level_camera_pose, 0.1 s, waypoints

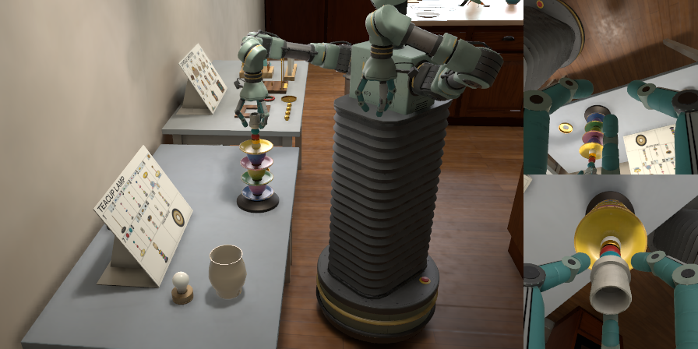R -41 643 1613, 0 100 1, 98 0 18, 49, tips 0 -33 146, 28 16 147, -28 16 146. L 313 505 1347, 0 100 0, 6 0 -100, 41, tips 0 28 146, 25 -15 146, -25 -15 146. Base. Camera 1704, -1 47 89, 100 3 0
R490661653500600501598500518049t500500500i500500500m500500500 L578626587500600500506500400041t500500500i500500500m500500500 B500500500

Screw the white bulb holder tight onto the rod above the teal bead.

R490661653500600500553500585049
